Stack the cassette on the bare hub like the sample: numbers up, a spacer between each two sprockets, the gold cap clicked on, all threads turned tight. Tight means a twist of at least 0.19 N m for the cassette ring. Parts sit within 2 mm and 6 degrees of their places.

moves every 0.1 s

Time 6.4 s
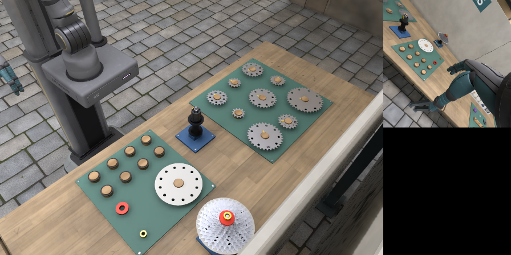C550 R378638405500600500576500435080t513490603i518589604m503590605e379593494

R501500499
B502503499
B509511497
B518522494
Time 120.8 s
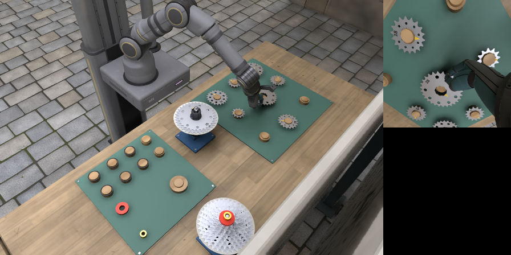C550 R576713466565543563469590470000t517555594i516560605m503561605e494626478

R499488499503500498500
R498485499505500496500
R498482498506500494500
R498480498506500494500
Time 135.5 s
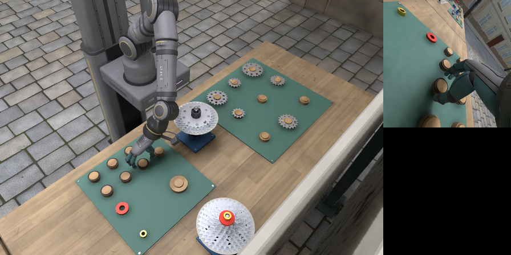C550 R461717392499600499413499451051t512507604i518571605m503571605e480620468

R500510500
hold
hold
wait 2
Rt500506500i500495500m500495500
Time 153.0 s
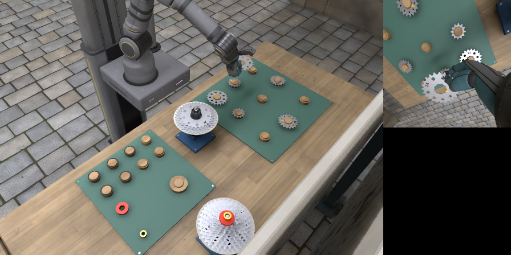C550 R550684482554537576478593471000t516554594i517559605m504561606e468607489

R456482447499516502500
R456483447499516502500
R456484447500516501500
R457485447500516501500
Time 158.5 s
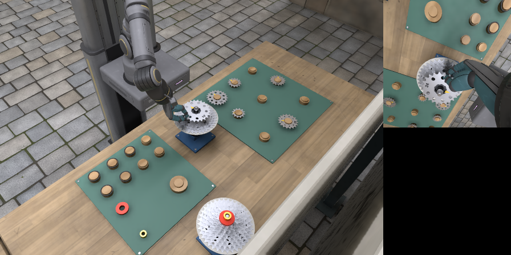C550 R501685420585544530457590489000t516553594i517559605m504560606e457607481

R502501501493501509500
hold
R501500500497500505500
hold
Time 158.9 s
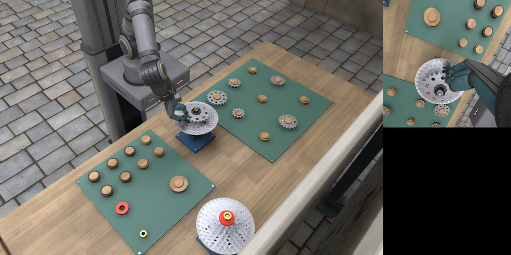C550 R501685421582552526451586485000t516554594i517559605m504561606e457606483

hold
R500499499500500500500
hold
Rt496482509i501501500m499501499
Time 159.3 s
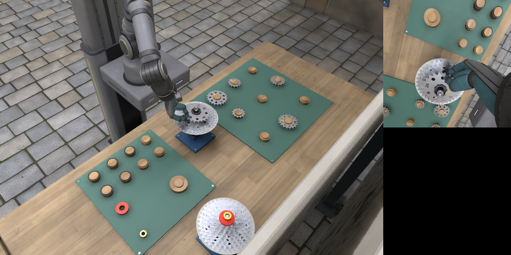C550 R501685421581552526450585484000t516553594i517559605m504561606e457606484

Rt493469512i501502500
Rt493467511i502503500m499502499
Rt496480505i501502500m500501500
Rt500502500i499500500
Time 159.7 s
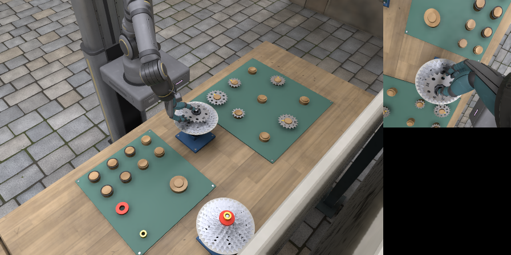C550 R501685420581552526451586485026t509523606i519562605m503562605e457606484

Rt502512498i499499500m501499501
Rt503513497i499498500
hold
R500500500
hold
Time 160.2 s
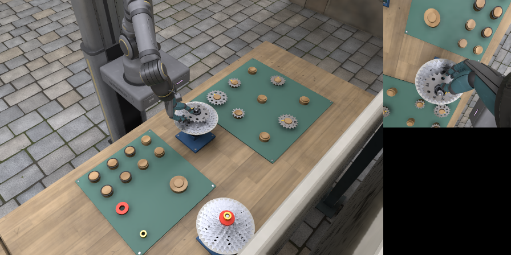C550 R501685421581552526451586485011t512537603i518560605m504561606e457606484

Rt500501500i500498500
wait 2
Ri500498499
R500500500499500501500
R501501500497500508500i499499499
R501501500495500514500
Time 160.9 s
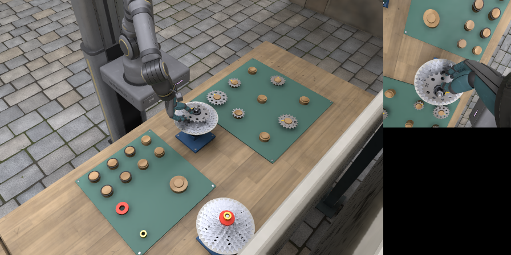C550 R501686421579556526447583483010t512537603i517559605m504561606e457606484

R500501498495500515500i499500500
R497501497495500513500i500501501
R494502496496500512500
R493503495496500513500
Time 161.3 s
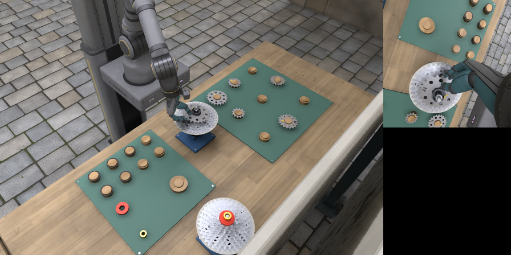C550 R500687420569568522435573479011t512537603i517560606m504561606e457606485

R493503495495500517500
R494502496493500521500
R497502497492500523500
R499502498492500524500m499499499
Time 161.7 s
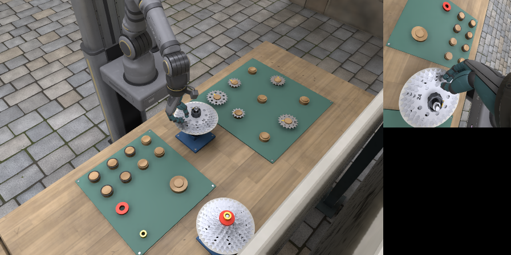C550 R498688419552584517420555474011t512537603i517560606m504561606e459606485

R502503499492500525500t500499500
R504503500492500525500
R505503500492500523500t500498501e523506498
R504502500493500520500
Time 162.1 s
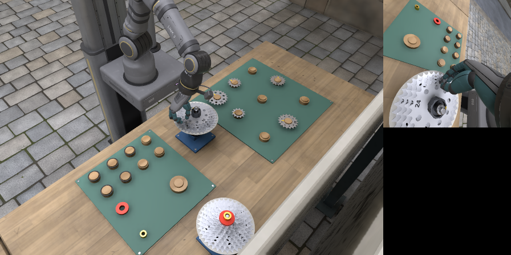C550 R498689418530595510410532471011t512536603i517560606m503560605e465607484

R499498499495500513500m501501501
R495493497
R494493497
hold
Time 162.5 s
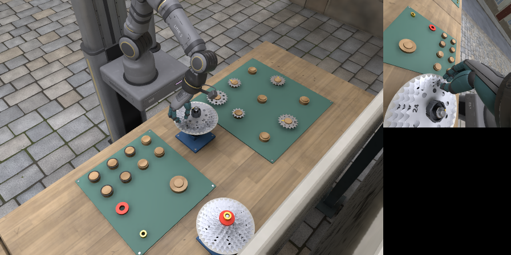C550 R497688418519598506407520470013t512535604i517560606m504561606e468608484

hold
hold
R498493499t501489501i501495500m500494500
R494487498500499501500t501483501i501501500m500500499
R483482495500498502500t501478500i500507499m500506499
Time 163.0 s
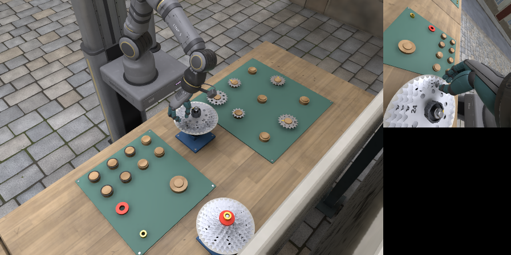C550 R496686417519598506407520470018t512527605i518558606m504558606e467608484

R471483492499497503500t500480500i500513500m500513500
R456490489499496505500
R445499486498495506500
R439509485498494506500
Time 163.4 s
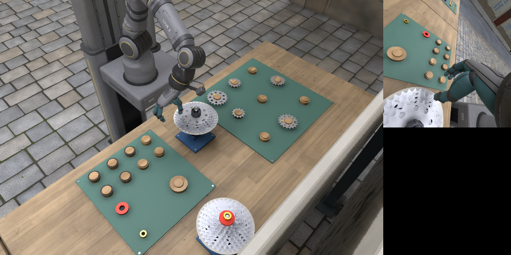C550 R483682414514599505407515466049t512509605i518570606m504571606e461606486

R438517484497493506500
R439526485497493506500
R441532485497494507500
R447540487497494507500
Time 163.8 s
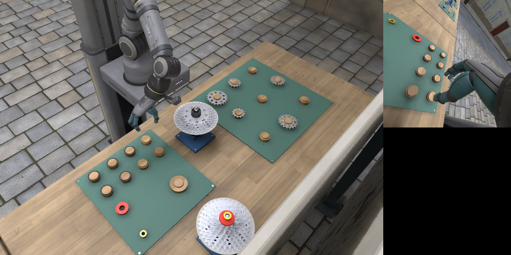C550 R463690409507600503409508459051t512508605i518571606m504571606e457605487

R454545489497494507500
R464547491497494506500
R474544494498495504500
R485536496498497503500
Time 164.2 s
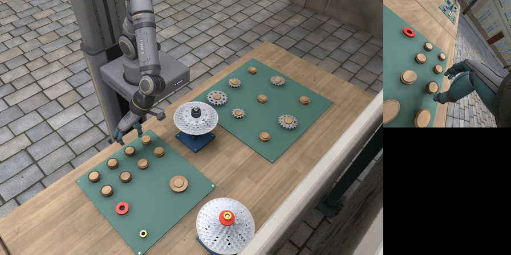C550 R451703406501600501412501453051t512508605i518571606m504571606e462607481

R492527498
R497516499
hold
hold
